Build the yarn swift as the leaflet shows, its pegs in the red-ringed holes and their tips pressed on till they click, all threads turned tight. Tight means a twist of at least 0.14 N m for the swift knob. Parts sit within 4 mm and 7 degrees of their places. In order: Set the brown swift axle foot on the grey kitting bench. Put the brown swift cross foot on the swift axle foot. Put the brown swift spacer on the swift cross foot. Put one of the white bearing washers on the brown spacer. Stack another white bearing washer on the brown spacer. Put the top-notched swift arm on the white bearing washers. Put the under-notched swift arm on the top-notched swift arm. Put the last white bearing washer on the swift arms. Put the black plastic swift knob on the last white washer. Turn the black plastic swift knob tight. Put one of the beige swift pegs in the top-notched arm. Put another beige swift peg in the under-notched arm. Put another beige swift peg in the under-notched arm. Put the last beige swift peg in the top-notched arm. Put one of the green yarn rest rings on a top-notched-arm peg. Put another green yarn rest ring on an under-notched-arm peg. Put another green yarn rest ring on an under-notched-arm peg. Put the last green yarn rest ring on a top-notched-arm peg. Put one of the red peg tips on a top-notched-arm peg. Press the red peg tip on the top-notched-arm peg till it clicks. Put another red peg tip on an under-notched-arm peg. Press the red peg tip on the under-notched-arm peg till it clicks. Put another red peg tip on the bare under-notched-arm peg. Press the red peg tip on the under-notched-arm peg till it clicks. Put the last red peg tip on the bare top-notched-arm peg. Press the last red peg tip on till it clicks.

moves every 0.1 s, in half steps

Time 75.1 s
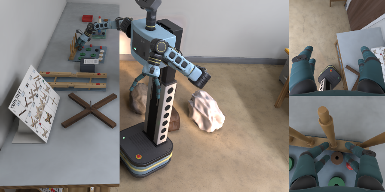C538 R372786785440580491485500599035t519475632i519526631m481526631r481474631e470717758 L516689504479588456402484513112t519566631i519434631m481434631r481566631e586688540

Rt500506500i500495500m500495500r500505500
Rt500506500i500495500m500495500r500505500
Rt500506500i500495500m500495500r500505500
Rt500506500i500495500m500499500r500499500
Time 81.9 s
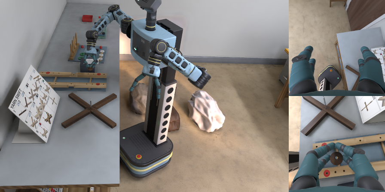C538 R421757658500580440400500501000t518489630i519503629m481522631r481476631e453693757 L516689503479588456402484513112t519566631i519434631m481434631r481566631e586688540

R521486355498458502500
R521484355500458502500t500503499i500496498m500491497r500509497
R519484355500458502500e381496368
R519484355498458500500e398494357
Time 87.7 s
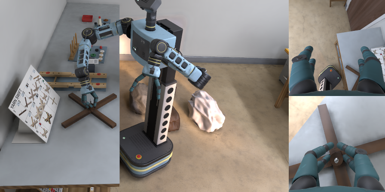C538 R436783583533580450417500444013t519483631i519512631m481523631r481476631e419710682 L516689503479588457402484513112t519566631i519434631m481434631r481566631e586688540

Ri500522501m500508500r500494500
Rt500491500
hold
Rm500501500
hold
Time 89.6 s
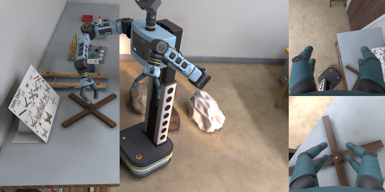C538 R436769583533580450417500444045t519469632i519530631m481531632r481469631e417703685 L516689503479588457402484513112t519566631i519434631m481434631r481566631e586688540

Rt500477502i500524502m500523502r500477502
Rt500469500i500531500m500531500r500469500
Rt500474498i500528498m500528498r500472498
hold
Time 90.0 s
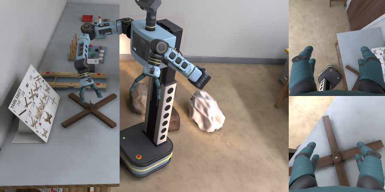C538 R436769583533580450417500444106t519438632i519561632m481560633r481440632e417703685 L516689503479588457402484513112t519566631i519434631m481434631r481566631e586688540

hold
Rt500498499
hold
R498498518502504500500t500511500i500488500m500489500r500512500
R493496547504512499500r500512500e492482539
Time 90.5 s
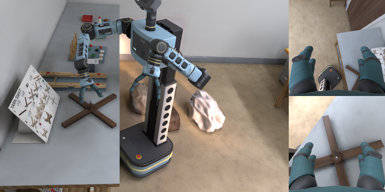C538 R436769584533580450417500445111t519436632i519564631m481564632r481436631e417703685 L516689503479588457402484513112t519566631i519434631m481434631r481566631e586688540

R488494583509520498500t500511500i500488500m500489500r500511500e489468567
R481492615513528496500t500510499i500489499m500490499r500510499e491464596
R480492633517532497500t500510499i500489499m500490499r500511499e498464614
R480492643519534498500t500511495i500489494m500490497r500511496e508470624
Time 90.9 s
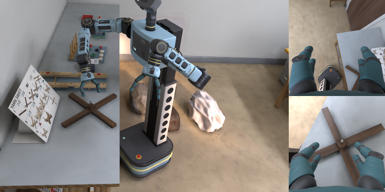C538 R433768599527583451410504457081t519451631i519549631m481550631r481451631e416698699 L516689503479588457402484513112t519566631i519434631m481434631r481566631e586688540

R479492645519536498500t500512487i500487487m500489490r500512488e518472624
R479490645519536496500t500517483i500483483m500485485r500517483e530476628
R477490644519536496500t500514485i500486485m500484483r500515484e540482626
R477492644519536496500t500510490i500489489m500487487r500512488
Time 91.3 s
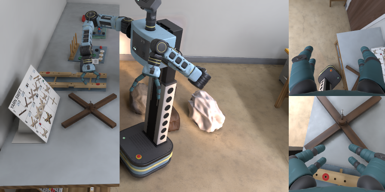C538 R429767620519587454404508475050t518467618i519534619m481537622r481465620e420693721 L516689503479588457402484513112t519566631i519434631m481434631r481566631e586688540

R479492645519536496500t500508494i500492493m500491491r500508492
R479492645519536498500t500504497i500493495m500492494r500507495
R479492647519536498500t500501499i500498499m500497499r500502499
R477492646519536496500t500502499i500499499m500499498r500502499
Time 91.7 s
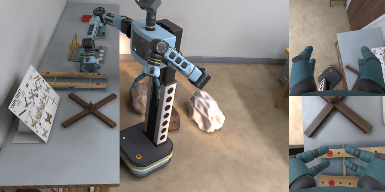C538 R425765647511591460401511499031t519476610i519523610m481524610r481477610e433694741 L516689503479588457402484513112t519566631i519434631m481434631r481566631e586688540

R477492644519536496500t500501499i500499499m500499499r500501499
R477492644521536496500t500503498i500496497m500496497r500504497
R477492644521536496500t500500499i500499499m500499499r500501499e609514568
R477492644521536496500t500502499i500497499m500497499r500503499e609514558
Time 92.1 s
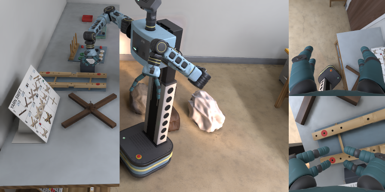C538 R421764671505595468403512521027t519478608i519521608m481522608r481479608e450695756 L516689503479588457402484513112t519566631i519434631m481434631r481566631e586688540

R477492644519536498500t500503499i500497499m500496499r500504499e607516546
R479492645519536498500
R479492647521536496500t500499501i500501501m500501501r500499501
R477492646521536496500
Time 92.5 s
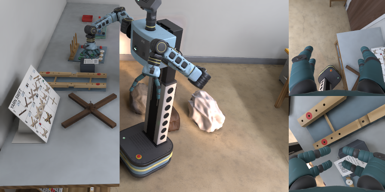C538 R417763694501597477410511541022t519480608i519519607m481519608r481481608e468697762 L516689503479588457402484513112t519566631i519434631m481434631r481566631e586688540

R477492646521536496500e569498514
R477492646521536496500e559498510
R477492646519536498500e552498506
R477490646519536498500e540492504
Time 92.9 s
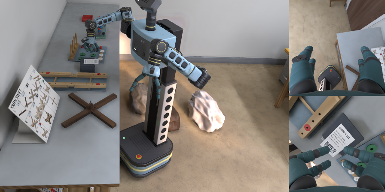C538 R413761718500599487420508560026t519478609i519521609m481522609r481479609e478697764 L516689503479588456402484513112t519566631i519434631m481434631r481566631e586688540

R477494644519536498500e526496501
R478496642519536498500e518492502
R482512621517530497500e506492501
R487530585513522498500e498498500
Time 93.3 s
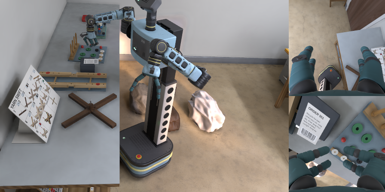C538 R410761741500600496434503575027t519478609i519521609m481522609r481479609e482696764 L516689504479588456402484513112t519566631i519434631m481434631r481566631e586688539

R493536547
R498526522
R500512508504502501500
hold
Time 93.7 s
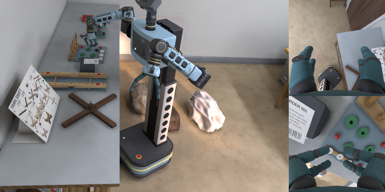C538 R409766747500600499438500578027t519478609i519521609m481522609r481479609e482696764 L516689504479588456402484513112t519566631i519434631m481434631r481566631e586688540

R502500502
hold
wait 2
R502500498
hold
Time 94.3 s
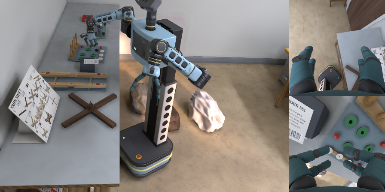C538 R409766747500600500438500578027t519478609i519521609m481522609r481479609e482696764 L516689504479588456402484513112t519566631i519434631m481434631r481566631e586688540

hold
hold
B499501500
B492505500
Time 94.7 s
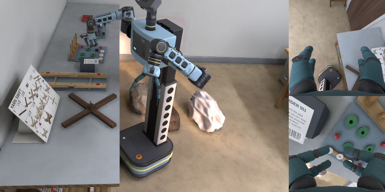C538 R409766747500600500438500578027t519478609i519521609m481522609r481479609e482696764 L516689504480588456402484513112t519566631i519434631m481434631r481566631e586688540

B479512500
B468518500
B466519500
B472516500
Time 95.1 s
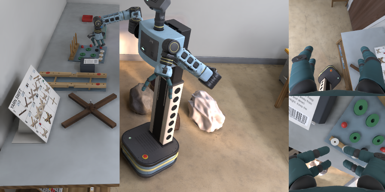C538 R425765748499600500438499578027t519478609i519521609m481522609r481479609e496696766 L533688505479587456402483513112t519566631i519434631m481434631r481566631e600688541

B485508500
hold
hold
hold
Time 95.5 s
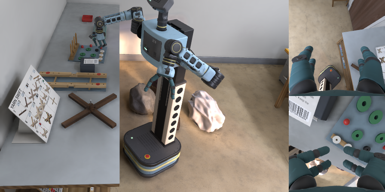C538 R425767748500600500438500578027t519478609i519521609m481522609r481479609e499696766 L532689505480588457402484513112t519566631i519434631m481434631r481566631e604687541

hold
hold
hold
hold
